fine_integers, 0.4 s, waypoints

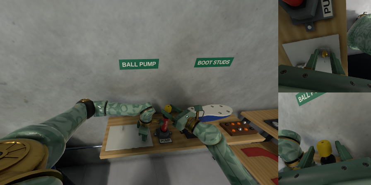R 584 149 219, 33 94 -5, 94 -34 0, 60. L 480 228 34, -1 0 -100, -95 -30 1, 34. Head 35 31. Camera 171 52 562, 70 49 -51, 58 -82 0
58364,14908,21949,-14981,-10533,-14255,6027,48000,22758,3448,25320,-18533,-165,3406,6137,5388

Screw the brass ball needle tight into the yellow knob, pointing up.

58359,14899,21954,-14977,-10534,-14259,6027,47943,22782,2973,25319,-18542,-150,3406,6133,5389
